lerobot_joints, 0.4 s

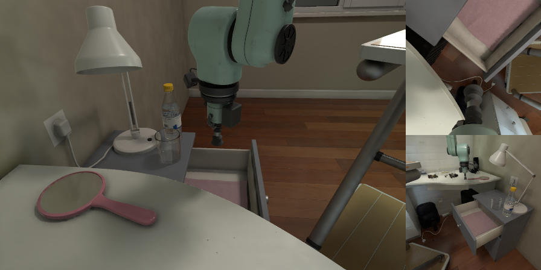R joints 32 54 4 120 -38 6 -92, 655 -338 810, 1 -1 -100, -98 -17 -1, 40. Camera 912 -57 1064, -52 -67 -53, -78 63 -3
{"j1.pos": 32.0, "j2.pos": 54.4, "j3.pos": 4.1, "j4.pos": 119.9, "j5.pos": -38.0, "j6.pos": 6.0, "j7.pos": -91.8, "grip.pos": 100}

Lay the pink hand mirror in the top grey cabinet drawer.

{"j1.pos": 35.0, "j2.pos": 60.7, "j3.pos": 13.9, "j4.pos": 102.6, "j5.pos": -39.1, "j6.pos": 19.8, "j7.pos": -97.2, "grip.pos": 100}
